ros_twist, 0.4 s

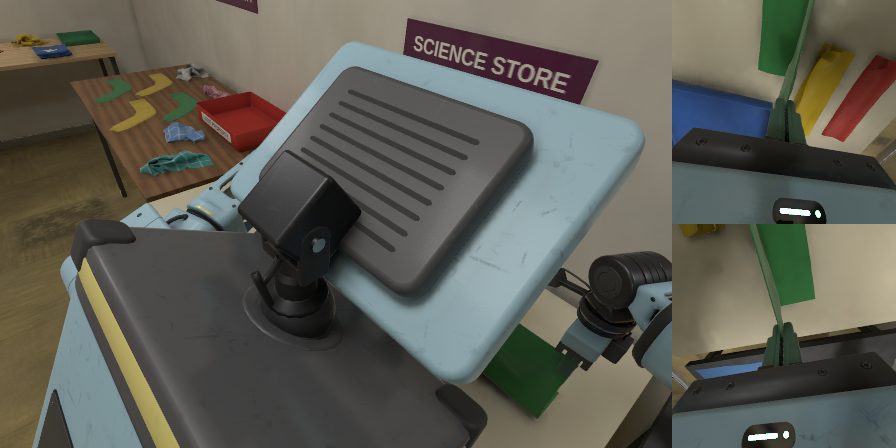R 525 -193 155, 0 0 -100, 100 -3 0, 2. L 531 42 169, -1 0 -100, -100 3 1, 2. Base. Camera 0 -194 714, 53 58 -62, 75 -66 2

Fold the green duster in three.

right_twist: {linear: {x: 0.076, y: -0.001, z: -0.077}, angular: {x: 0.00, y: 0.00, z: 0.00}}
right_gripper: {position: 0.003}
left_twist: {linear: {x: 0.075, y: -0.002, z: -0.074}, angular: {x: 0.00, y: 0.00, z: 0.00}}
left_gripper: {position: 0.003}
cmd_vel: {linear: {x: 0.000, y: 0.000}, angular: {z: 0.000}}
